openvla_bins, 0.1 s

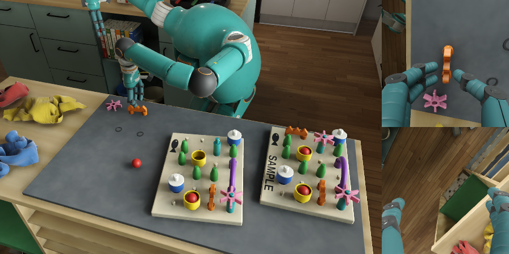R -429 -461 1478, 2 76 64, 39 59 -71, 126, tips 0 -75 146, 12 74 147, -12 74 147. L -214 -104 1257, 4 71 71, -19 70 -69, 23, tips 0 21 145, 12 -20 147, -12 -20 147. Base. Camera 1661, -2 -76 -65

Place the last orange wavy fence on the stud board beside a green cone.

128 128 128 128 128 128 255 128 128 128 128 128 128 128 128 128 128 133 132 128 128 128 47 128 128 128 128 128 128 128 128 128 128 128 128
